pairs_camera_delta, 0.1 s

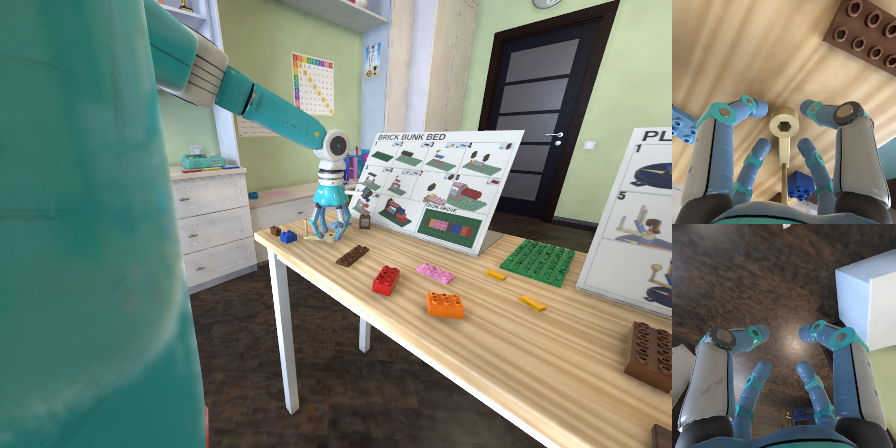R 562 190 -288, 8 96 28, 93 3 -37, 42, tips 0 -28 123, 28 0 123, 0 28 123, -28 0 123. L -12 21 629, 0 94 34, 54 28 -79, 45, tips 0 29 123, 29 0 123, 0 -29 123, -29 0 123. Base. Head 55 20. Camera 258, -1 -94 -34

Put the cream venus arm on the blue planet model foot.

R: position x=-1 y=+0 z=+0 grip=-1 thumb thumb_x=+0 thumb_y=+1 thumb_z=+0 index index_x=+0 index_y=+0 index_z=+0 middle middle_x=+0 middle_y=+1 middle_z=+0 ring ring_x=+0 ring_y=+0 ring_z=+0 | L: position x=+0 y=+9 z=+3 grip=+1 thumb thumb_x=+0 thumb_y=+0 thumb_z=+0 index index_x=+0 index_y=+0 index_z=+0 middle middle_x=+0 middle_y=+0 middle_z=+0 ring ring_x=+0 ring_y=+0 ring_z=+0 | head pan=-0.1 tilt=+0.0
